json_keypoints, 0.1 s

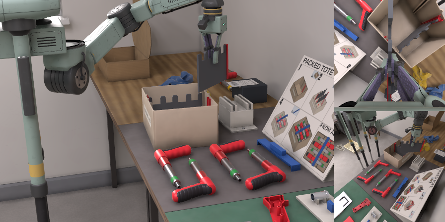R 726 20 264, -1 -1 -100, -67 75 0, 6. Base. Camera 102 -1728 695, 24 92 -32, 96 -26 -4
{"arm": {"points": [727.2, 21.3, 383.6, 734.7, 10.7, 263.6, 717.6, 29.9, 263.6]}, "base": [0.0, 0.0, 0.000]}

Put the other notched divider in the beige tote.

{"arm": {"points": [679.2, 7.5, 386.7, 679.4, -3.2, 266.7, 671.4, 15.6, 266.8]}, "base": [-0.1, 0.0, 0.000]}
